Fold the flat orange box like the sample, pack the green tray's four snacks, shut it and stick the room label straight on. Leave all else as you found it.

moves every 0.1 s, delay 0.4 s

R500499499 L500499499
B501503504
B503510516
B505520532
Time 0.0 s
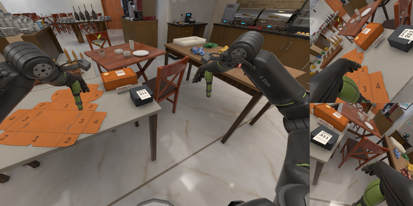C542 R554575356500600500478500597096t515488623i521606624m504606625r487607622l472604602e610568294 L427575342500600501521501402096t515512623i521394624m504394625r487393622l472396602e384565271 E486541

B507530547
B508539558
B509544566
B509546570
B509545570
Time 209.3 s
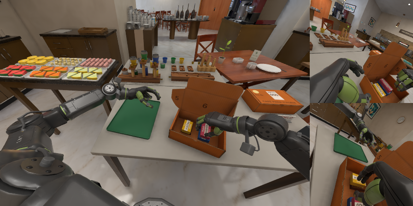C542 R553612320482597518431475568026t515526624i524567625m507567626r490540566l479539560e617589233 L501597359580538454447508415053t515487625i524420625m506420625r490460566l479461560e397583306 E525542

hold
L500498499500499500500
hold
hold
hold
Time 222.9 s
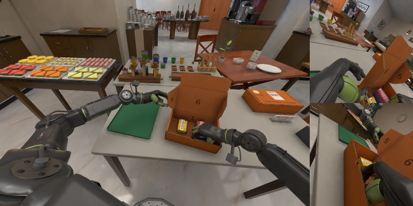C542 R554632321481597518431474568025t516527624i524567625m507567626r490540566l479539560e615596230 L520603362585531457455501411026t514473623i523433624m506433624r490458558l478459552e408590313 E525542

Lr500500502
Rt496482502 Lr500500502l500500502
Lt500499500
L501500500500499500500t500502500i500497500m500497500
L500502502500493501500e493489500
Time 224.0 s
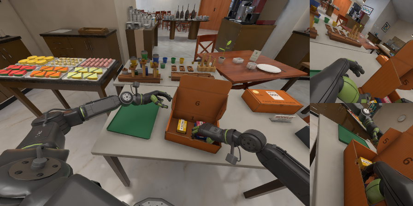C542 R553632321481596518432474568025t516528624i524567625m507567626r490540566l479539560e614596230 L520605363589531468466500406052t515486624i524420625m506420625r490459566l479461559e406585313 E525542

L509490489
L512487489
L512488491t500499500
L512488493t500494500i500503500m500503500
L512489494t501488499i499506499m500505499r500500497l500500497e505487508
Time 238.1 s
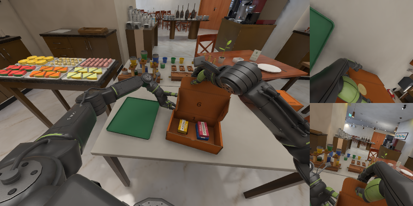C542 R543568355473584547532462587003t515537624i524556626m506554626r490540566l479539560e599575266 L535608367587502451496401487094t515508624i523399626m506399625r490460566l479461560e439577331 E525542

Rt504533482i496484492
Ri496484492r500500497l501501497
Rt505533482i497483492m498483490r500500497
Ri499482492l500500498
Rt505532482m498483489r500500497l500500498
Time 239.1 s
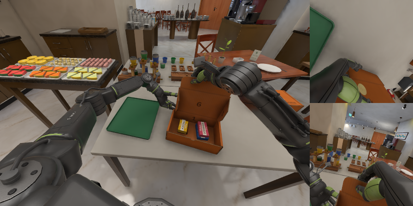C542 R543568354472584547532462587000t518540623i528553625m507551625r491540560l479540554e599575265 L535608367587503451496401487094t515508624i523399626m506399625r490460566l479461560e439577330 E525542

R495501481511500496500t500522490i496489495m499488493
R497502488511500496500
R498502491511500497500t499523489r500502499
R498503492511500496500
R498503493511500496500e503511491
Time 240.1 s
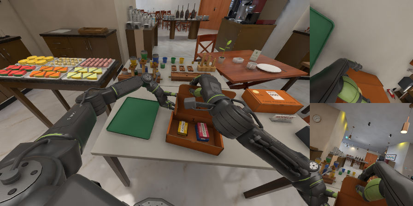C542 R538569342482564574524430567000t517541623i523555625m509552625r490543556l478542551e603589255 L535608367587503451496401487094t515508624i523399626m506399625r490460566l479461560e439577331 E525542

R499508496511500496500
R500509496511500496500i497480490m498482489e499516487
R499512495514500495500i492482491e497519484
R499516495516501494500e495524480
R500520495516501494500t499529484i496479490e493525478
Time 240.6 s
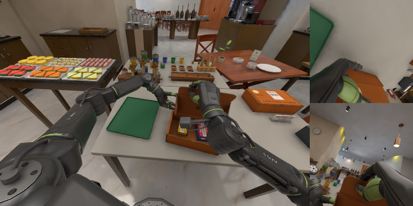C542 R538571339486549586518416551000t518542623i526555625m507552625r490543556l478542551e603597249 L535608367587503451496401487094t515508624i523399626m506399625r490460566l479461560e439577331 E525542

R500523497515500495500t500528485i502478490e492523479
R501526501513500496500e492519483
R501525504511500496500t502530483i497481491m499482489 L501500499501500500500t500497500i500502500m500503500
R502521505508500497500 L498499492505501498500
R501518506505500498500t501524488i495486494m499486492 L497499486509501497500i500502499
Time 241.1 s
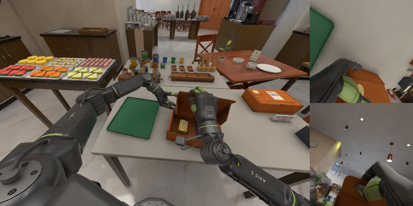C542 R537575337491525596509404526000t517544622i520556625m505553625r490543556l478542550e600608241 L535608368587503451496401487094t515508624i523399626m506399625r490460566l479461560e439577331 E525542

R500515504501500499500t499509496i497496498m499494497 L497498487508501497500t500497501i500499500m498504501
R499514501496499500500t500500499i500503501m499500500 L498498489504501498500t500490502i500503501m497508501r500500498l500499498
R499513497493499502500t500498499i501505501m498501500 L499499491503502499500t501483502i500507502m496512501r500500497l501500497e495497500
R498511493492500503500t500497500i501507501m499503500 L500498492504504500500t501487501i500506501m496510501r500500497l501500497
R497512491492500503500t499483501i501516500m499515498r500498504l500499503 L501497493506507500500t500490500i500505500m497510500r500500497l501500497
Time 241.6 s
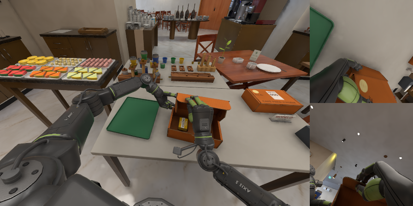C542 R537583337492508599503400508000t519542623i525554625m508554626r490543556l478542550e597612237 L534608365587504451492403478090t515504624i523401626m510399625r490460566l479461560e433578329 E525542

R497513489492500502500t498481502i499516500m499515497 L502497493507509500500t499514498i500495498m498499500r500500502l500500502
R496513487492500502500t498486501i499511500m499512496r500498507l501498506 L502497493509511500500m498497500r500500502l500500502
R496514486492500503500i498504499m500505497r500500504l500499503 L502497493510512501500t500515498r500499503
R496515485491500503500t499499500i498501499m500500498r500500502 L502499492511512502500t499509498m498497500r500500502l500500502
R496516485490500503500i498499499m501497499r500500502l500500502 L502500491512513503500t499506499
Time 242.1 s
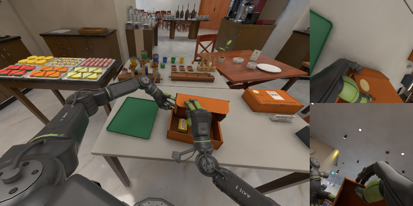C542 R535588334490518598507402519023t517531624i526567626m506571627r490542557l478541552e597614233 L533608362584508446489406469067t515488626i523408627m507405625r490460562l479461556e432576329 E525542

R495518486490501503500i499498500m501493500 L502500491513513503500t499502499l500500501
R496519487490501503500i499497500m501491501r500500502 L502500491514513504500t499500500m498501500
R496519488490500503500i500498501m500489501r500500502l501500502e500502493 L502501491515513504500m497502500
R497520489489500503500m499489501e501501494 L502501491515512504500t499497501i500501501m498502501
R497521490489500504500i501499500m499490500r500499501e500502494 L502501492515512505500t500498500i500501500m498503501
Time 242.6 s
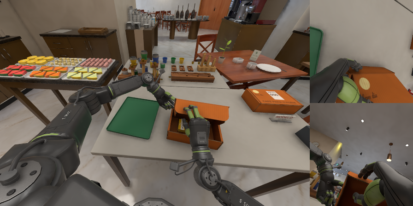C542 R533596326489531594512406532043t516521624i523575625m506582623r490541563l478539557e596617227 L534608359570523433483413453092t516507624i523401625m507399625r490460566l479461560e435574331 E525542

R497519491490500503500i501499500r500499501 L501502492514511505500m498504501
R498513495493500502500 L500501494508507504500
Rm500499501 Li500499500m498505501
Rm500501502
Rm500502502 Lm498506501
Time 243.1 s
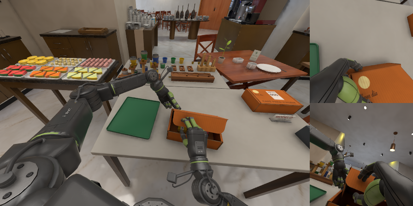C542 R530605319487545588517413547035t515521624i523573625m506570624r490541566l479539559e596619223 L534609356553547429476428434089t515504624i523402626m507399625r490460566l479461560e436570332 E525542

R501501502498499500500m500504502 L499501497500500501500
R503502504496495501500m500505502 L497501499505498502500m498507500
R505502505494492502500m500507502 L495501500509497504500
R505503506494494501500m500507502 L496501500508499504500m498506500
R504505505495498501500m500506502 L499501498506501503500i500501500m499506501
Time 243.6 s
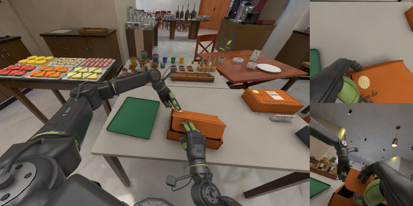C542 R530607318486549586518416551033t515522624i524572625m506567624r490540566l479539559e596619223 L533610356549552430475431432089t515504624i523402625m507400625r490460566l479461560e436570332 E525542

R502512501493500502500m500506502 L500502496508504505500t500499500
R500517498490500502500 L500502494512507507500
R500518496489500502500 L501502493514507508500m499505500
R500517496489501503500 L501503493513506507500t500499500i500501500m499506500
R500514496490501503500m500504502 L500503493512503503500e497494500
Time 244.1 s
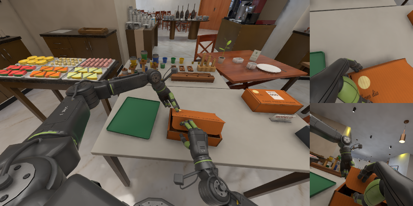C542 R531609319478555580516421559035t515522624i524572625m506571625r490540566l479539559e601615223 L532611356547563439479440422087t515505624i523402625m506403625r490460566l479461560e434568332 E525542

R500510497491500502500 L499503493511501500500e493495499
R500506499493500501500 L499505494511500498500
R500502499 L499506494513500497500t499499500m500506500
R499498495m500504500 L498508493515500497500m500506500
R499494491499500500500m500505500e503496501 L499508492516500497500t498497501i500501500
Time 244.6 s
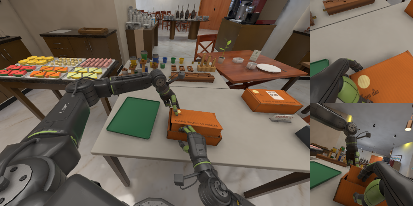C542 R530617316475567570520432571036t515522624i524572625m507574626r490540566l479539559e601615223 L532613355536580453476459412085t516503624i523404626m506403625r490460566l479461560e433564332 E525542

R499483492493499500500m500500499 L500506494514500496500t497496501
R500471497487498500500m500498499 L500503496511500497500t497496501
R504470505484496497500m500497499 L500493501
R509475510484494494500 L500481504502500500500t498492500i500505500m501502500
R514480512485492494500 L496466502t500489500i500511500m501499500
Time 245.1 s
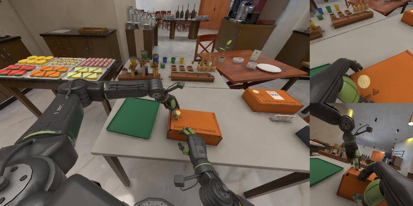C542 R529617312474571566520437575038t515522624i524572625m506576626r490540566l479539559e602613225 L532616354541587474474483405084t516504624i523404626m506406625r490460566l479461560e428566330 E525542

R517483511485492494500 L491459496t501490500i501511500
R520486510485492494500 L493471495t501490500i501511500
R522489509485492494500 L497489497t500491500i500511500
R523493510485493494500 Lt500491500i500505500
R524494509486493494500 Lt500498500i500505500
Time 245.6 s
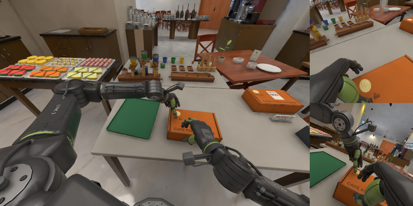C542 R534605316475588541508459591036t515521624i524572625m506573625r490540566l479539559e610595240 L530606354543588480474491404069t515494625i523412626m506408625r490460566l479461560e425562330 E525542

R524495507491496497500 Lt500498500i500502500
R523495505e509487492 Lt500495499i500504499m500504500
R514497502e506493493 Lt501479495i499511498m500512499r500500498l500500498e500496500
Re502499497 Lt500499500i500499500m500510500r499500500l500500499
R500500499500500500500 Li500497501m500512500l500500501
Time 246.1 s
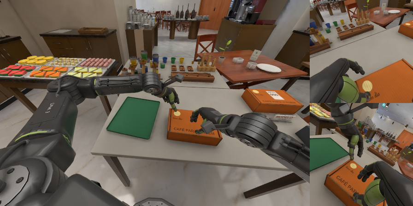C542 R547601320482597513492485599036t515521624i524572625m506573625r490540566l479539559e616580243 L529602354543588480474491404053t515483625i524424626m506407625r490460566l479461560e424561329 E525542

Lm500508500r500500501l500500501
B500499500
B503491500
B508477500
B513463500
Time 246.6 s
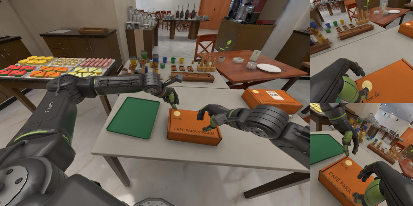C542 R552600321482598512492486599036t515521624i524572625m506573625r490540566l479539559e617578241 L529602354543588480474491404041t515479624i524426625m506420625r490460566l479461559e424560330 E525542

B516454499
B517451499
B516455500
B512466500
L494498500 B507481500
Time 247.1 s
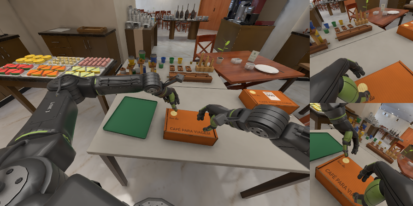C542 R553600321482598512492486599036t515521624i524572625m506573625r490540566l479539559e623578240 L530602354544588480474491404042t515481625i524425626m506424625r490460566l479461560e430560329 E525542

hold
hold
hold
hold
hold
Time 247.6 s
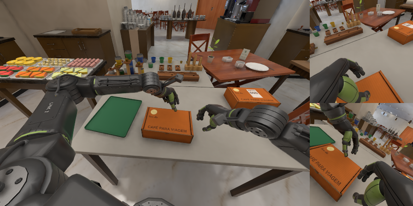C542 R550601321481597512492486599036t515521624i524572625m506573625r490540566l479539559e615578242 L527602354543588480474491404042t515481625i524425626m506424625r490460566l479461560e421560330 E525542

hold
hold
hold
hold
E492500
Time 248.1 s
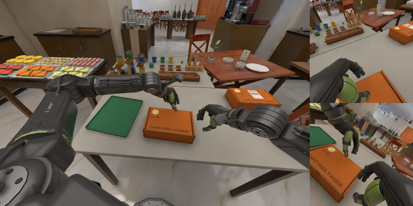C542 R552601321482598512492486599036t515521624i524572625m506573625r490540566l479539559e617578241 L529602354543588480474491404042t515481625i524425626m506424625r490460566l479461560e424560330 E525542

E468500
E435500
E403500
E384500
E382500
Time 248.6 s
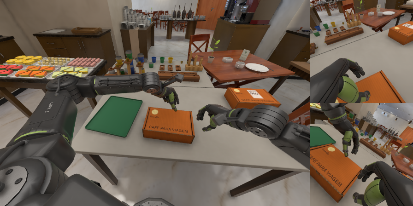C542 R550601322481598512490486599036t515521624i524572625m506573625r490540566l479539559e617578243 L527602354544588481476491403042t515481625i524425626m506424625r490460566l479461560e423560328 E524542

E400500
E434500
hold
hold
hold
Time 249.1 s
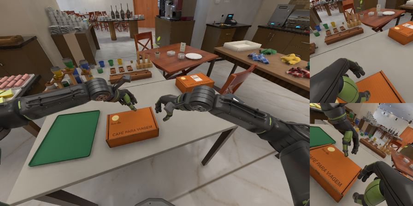C542 R495601335478598501442486581036t515521624i524572625m506573625r490540566l479539559e593578301 L459602352547588505527491404042t515481625i524425626m506424625r490460566l479461560e382560277 E494542

hold
hold
hold
hold
Rt499497501i499504501m500497499
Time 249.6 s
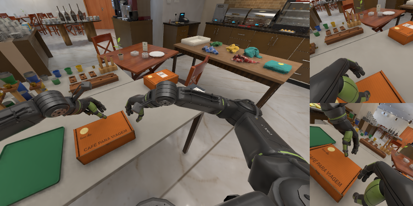C542 R477601333478598497430486570036t515521624i524572625m506573625r490540566l479539559e579578316 L439602343546588513543491410042t515481625i524425626m506424625r490460566l479461560e375560257 E484542

Rt499488502i497514502m499485490
Rt500477501i496524501m499476474
Rt500472498i493527497m500475459
Rt501478497i494519496m502486462
Rt500487497m501496477
Rm500499490
Rm500500496
Rm500500498
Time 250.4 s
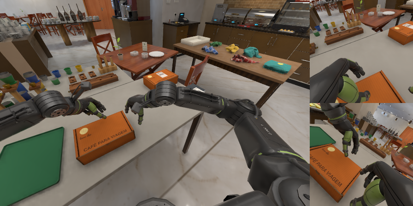C542 R477601333478598497430486570061t515496625i518599626m506545591r490540566l479539559e579578316 L439602343546588513543491410042t515481625i524425626m506424625r490460566l479461560e375560257 E484542

hold
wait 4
R522498508504501502500t500507501i500494501
R543497517508503505500t500517502i500483502
R553497521510504506500t500516501i500484501
R552498521510503506500t500513500i500487500 L502498499500501501500t500494500i500506500m500504501
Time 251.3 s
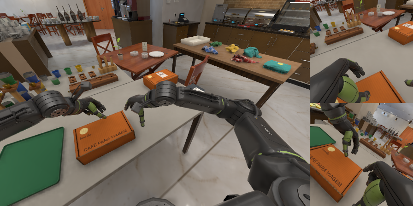C542 R477601333478598497430486570072t515487623i515606624m506544574r490540566l479539559e579578316 L439602343546588513543491410042t515481625i524425626m506424625r490460566l479461560e375560257 E484542

R550499521510503506500t500511500i500489500 L497498497501507503500
R549499521510504505500t500514500i500487500 L492498495502513505500m500505500
R549499520509504505500t500513500i500488500 L489498494503516506500t500496499i500503499m500502499
R550499520509503506500t500510500i500489500 L490498494503517506500t500499500i500501500m500503500
R550499521510503506500t500507500i500495500 L491498494503517507500m500502500
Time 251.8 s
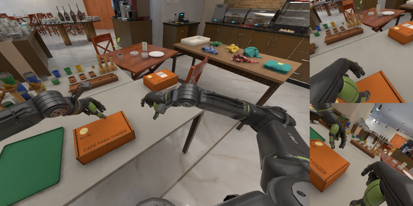C542 R499600343470594513435470570044t515506624i515587625m506544574r490540566l479539559e605576299 L439601343545588512542491409037t515479625i524428626m506426626r490460566l479461560e374560256 E484542

R549500521510503505500t500502500i500496500 L491498494502517507500t500501500i500499500
R549500521510503505500t500503500 L491498494502517507500
R547500520509504506500t500505499i500492499r500500499 L491498494503517506500
R533499514506503504500t500501500i499499500r499500500 L493498495502512504500
R517499507504501502500i499501500 L496499496501506502500
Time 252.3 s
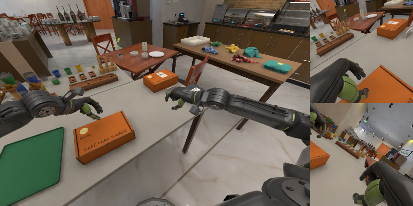C542 R526600355462587531443451567021t515522625i516571625m506544574r490540566l479539559e621566279 L433601340537593505513500401029t515475625i524432626m506431625r490460566l479461560e372559251 E484542

R509498504 L498499498501504501500
R509499503502501501500i500502500 L498499498500504501500
R511498504502501501500r501500500 L498499498500503502500
R511498505502501502500 L498498498501503502500
R510499504502500502500 L498498497501504501500
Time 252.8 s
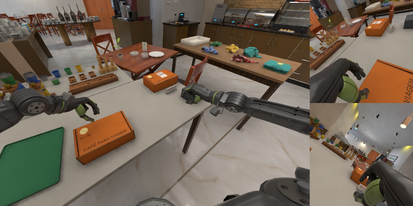C542 R543600363458580543450440563017t515524624i515569625m506544574r490540566l479539559e625560272 L429601338530595500492503400029t515475624i524431625m506431625r490460566l479461560e371559249 E484542

R510500503 L498499497501504501500
R511499503501500500500e501497498 L498499498501503501500
R519498508504501502500e502501496 L496499498501506503500
R534502513507502504500e502503495 L493501494501512505500e499500498
R546499519509503505500e501499497 L491494493503516506500
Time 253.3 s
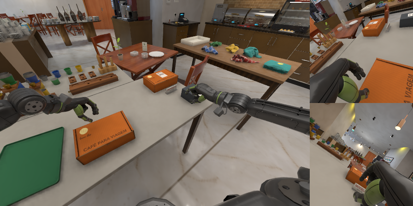C542 R549600365457577547453436561018t515523625i515570625m506544574r490540566l479539559e625558270 L428601338527596499485503401029t515475624i524431625m506431625r490460566l479461560e370558248 E484542

R549503520509503506500 L491498492502517506500
R548508521510504506500 L491499493502517507500
R546514521510504505500 L490499494503517507500
R543521519507503504500e493516518 L490498493503517506500
R540528517e489513525 L490498493502517506500
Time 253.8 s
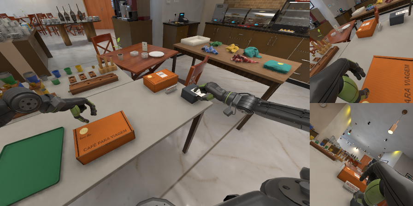C542 R566600373455569556459428555018t515523625i515570625m506544574r490540566l479539559e625558269 L425600336519598498466505406029t515475624i524431625m506431625r490460566l479461560e370558247 E484542

R529522513e489506524 L491498492502517507500
R513511506 L491498492503517507500
L492498493502513505500
L496499496501506502500
R500499498
